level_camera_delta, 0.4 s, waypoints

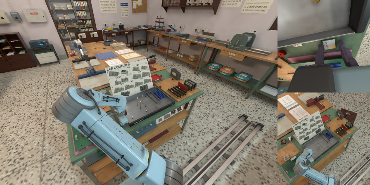R -125 651 495, 1 100 1, 52 1 -85, 36. Base. Camera 667, 0 62 79, 100 0 0

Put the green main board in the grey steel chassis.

R500491501
